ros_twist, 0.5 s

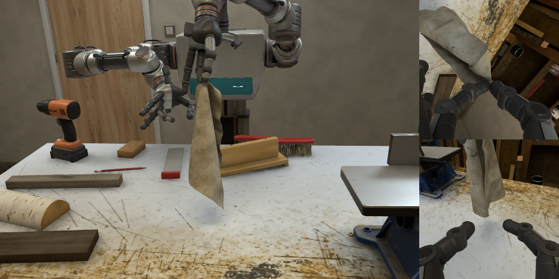R 667 -62 232, 81 47 -35, 50 -87 -1, 35, tips 0 -28 145, 23 103 129, 0 25 146, -23 102 129. L 804 31 368, 62 0 -79, 70 45 55, 0, tips 0 9 145, 23 -80 144, 0 -7 147, -23 -80 144. Base. Camera 1655 158 535, -93 -13 -35, -12 99 -4

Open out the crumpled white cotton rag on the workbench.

right_twist: {linear: {x: 0.091, y: 0.045, z: -0.096}, angular: {x: -0.05, y: 0.10, z: -0.05}}
right_gripper: {position: 0.017}
right_thumb: {thumb_x: 0.000, thumb_y: 0.017, thumb_z: -0.004}
right_index: {index_x: 0.000, index_y: -0.005, index_z: 0.004}
right_middle: {middle_x: 0.000, middle_y: -0.023, middle_z: -0.007}
right_ring: {ring_x: 0.000, ring_y: -0.003, ring_z: 0.003}
left_twist: {linear: {x: 0.000, y: 0.000, z: 0.000}, angular: {x: 0.00, y: 0.00, z: 0.00}}
left_gripper: {position: 0.000}
left_thumb: {thumb_x: 0.000, thumb_y: 0.000, thumb_z: 0.000}
left_index: {index_x: 0.000, index_y: 0.000, index_z: 0.000}
left_middle: {middle_x: 0.000, middle_y: 0.000, middle_z: 0.000}
left_ring: {ring_x: 0.000, ring_y: 0.000, ring_z: 0.000}
cmd_vel: {linear: {x: 0.000, y: 0.000}, angular: {z: 0.000}}
